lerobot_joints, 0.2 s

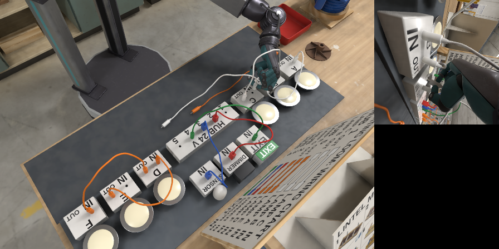R joints 0 75 251 -70 -68 24, 792 -193 77, -34 -81 -48, 93 -37 -4, 0, tips 19 35 106, 19 56 102, 7 32 71, -8 29 66, -17 29 62. Torso joints 685. Base. Camera 847 -764 769, -22 43 -87, 88 48 1
{"j1.pos": -0.3, "j2.pos": 74.6, "j3.pos": 250.7, "j4.pos": -70.3, "j5.pos": -67.6, "j6.pos": 23.9, "grip.pos": 0, "thumb_x.pos": 19.1, "thumb_y.pos": 35.0, "thumb_z.pos": 105.8, "index_x.pos": 19.4, "index_y.pos": 55.8, "index_z.pos": 102.5, "middle_x.pos": 6.7, "middle_y.pos": 32.4, "middle_z.pos": 71.2, "ring_x.pos": -7.5, "ring_y.pos": 28.5, "ring_z.pos": 66.0, "little_x.pos": -17.3, "little_y.pos": 29.3, "little_z.pos": 61.7, "t1.pos": 684.8, "forward.pos": 0.0, "left.pos": 0.0, "turn_left.pos": 0.0}

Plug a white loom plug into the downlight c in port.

{"j1.pos": -0.3, "j2.pos": 74.3, "j3.pos": 252.8, "j4.pos": -70.8, "j5.pos": -67.7, "j6.pos": 24.1, "grip.pos": 0, "thumb_x.pos": 19.7, "thumb_y.pos": 48.6, "thumb_z.pos": 96.7, "index_x.pos": 22.9, "index_y.pos": 41.2, "index_z.pos": 92.3, "middle_x.pos": 6.6, "middle_y.pos": 32.5, "middle_z.pos": 71.2, "ring_x.pos": -8.2, "ring_y.pos": 28.6, "ring_z.pos": 63.3, "little_x.pos": -15.4, "little_y.pos": 29.9, "little_z.pos": 63.9, "t1.pos": 684.8, "forward.pos": 0.0, "left.pos": 0.0, "turn_left.pos": 0.0}
